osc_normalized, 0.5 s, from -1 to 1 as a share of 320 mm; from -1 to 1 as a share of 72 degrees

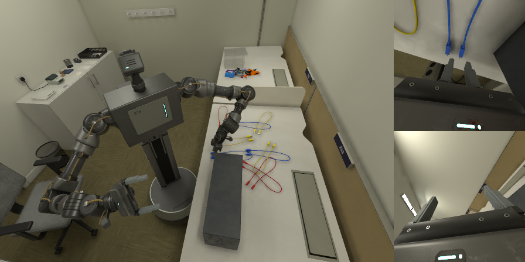R 563 -167 545, 42 89 18, 51 -7 -86, 110. L 238 318 79, -15 -23 -96, 84 -54 0, 26. Base. Camera 924 -139 1127, -63 31 -71, 52 85 -9

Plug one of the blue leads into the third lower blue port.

[0.000, 0.000, 0.000, 0.000, 0.000, 0.000, -1.00, -0.017, -0.066, -0.161, 0.000, 0.000, 0.007, 0.52, 0.000, 0.000, 0.000]
